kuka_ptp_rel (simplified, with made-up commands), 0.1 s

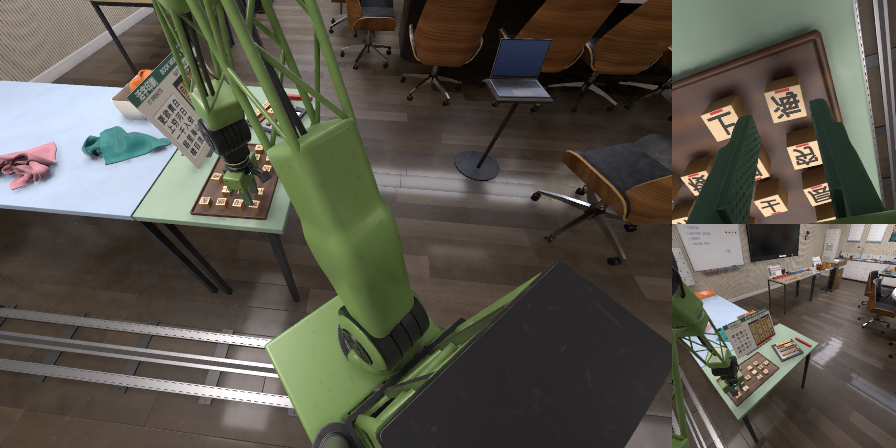R joints -7 28 138 0 14 -38, 576 65 53, 0 0 -100, -71 70 0, 37. Torso joints 539. Base. Camera -1 154 669, 47 -33 -82, -57 -82 0

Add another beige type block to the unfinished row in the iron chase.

PTP_REL {A1 -0.05, A2 0.44, A3 0.17, A4 0.03, A5 -0.59, A6 0.01}
